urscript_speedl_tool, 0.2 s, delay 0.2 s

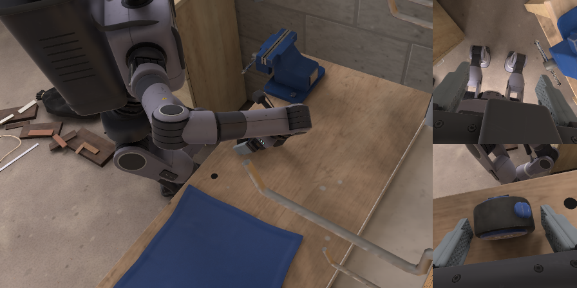R -41 947 833, -56 71 43, 60 -1 80, 94. L 7 770 1269, 0 100 0, 16 0 -99, 94. Camera 974, -11 75 65, 99 14 0

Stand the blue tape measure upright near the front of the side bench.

speedl(in_tool([0.000, 0.000, -0.185, 0.00, 0.00, 0.00]), a=5) # right
rq_move(0) # right
speedl(in_tool([0.000, 0.000, 0.000, 0.00, 0.00, 0.00]), a=5) # left
rq_move(0) # left
